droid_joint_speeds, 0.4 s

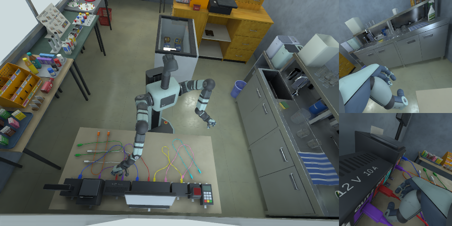R joints 115 20 -21 88 30 -8 99, 450 -594 30, 36 -24 -90, -57 -82 0, 16, tips 14 20 89, 14 59 92, 5 37 62, -8 34 55. L joints 142 8 20 128 57 5 99, 464 297 132, 42 -3 -91, -4 -100 1, 16, tips 14 -19 91, 14 -59 92, 6 -36 63, -8 -34 55. Torso joints 689. Base. Camera 795 -494 1336, -43 35 -83, 48 87 12

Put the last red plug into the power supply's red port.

[0.29, -0.10, -0.11, 0.32, -0.02, 0.03, 0.00, 0.76, 0.002, -0.002, 0.002, 0.000, 0.000, 0.000, 0.000, 0.000, 0.000, 0.000, 0.000, 0.000, -0.11, -0.19, 0.20, -0.18, -0.19, 0.26, -0.42, 0.87, -0.001, -0.008, -0.005, 0.002, 0.018, -0.008, 0.000, 0.000, -0.005, 0.000, 0.000, 0.000, -0.003, 0.000, 0.000, 0.000]
